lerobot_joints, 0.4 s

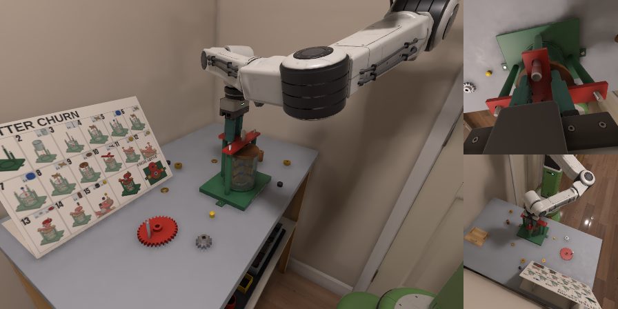R joints -77 73 95 109 -73 -91 -34, 708 131 182, 0 0 -100, 1 -100 0, 31. Torso joints 580. Base. Camera 359 724 472, 45 -76 -46, -84 -53 6
{"j1.pos": -76.6, "j2.pos": 73.2, "j3.pos": 94.6, "j4.pos": 109.3, "j5.pos": -72.7, "j6.pos": -91.3, "j7.pos": -34.0, "grip.pos": 33, "t1.pos": 579.7, "forward.pos": 0.0, "left.pos": 0.0, "turn_left.pos": 0.0}

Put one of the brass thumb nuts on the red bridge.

{"j1.pos": -76.6, "j2.pos": 73.1, "j3.pos": 94.7, "j4.pos": 109.2, "j5.pos": -72.8, "j6.pos": -91.3, "j7.pos": -33.8, "grip.pos": 46, "t1.pos": 579.7, "forward.pos": 0.0, "left.pos": -0.1, "turn_left.pos": 0.0}
